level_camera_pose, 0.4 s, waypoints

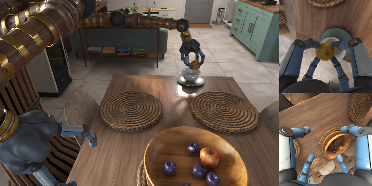R -200 403 324, 32 88 35, 88 -41 24, 131, tips 0 -75 178, 75 0 179, 0 75 179, -75 0 178. L 366 543 1202, 39 92 4, -54 26 -80, 64, tips 0 43 178, 40 0 178, 0 -40 178, -39 0 178. Camera 1484, -1 54 84, 100 2 0
R450601331532588535588459524131t500500500i500500500m500500500r500500500 L592636551539592504446526420064t500500500i500500500m500500500r500500500

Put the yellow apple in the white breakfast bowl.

L595638559540592505445529422049t499470485i455504473m501544475r542497475
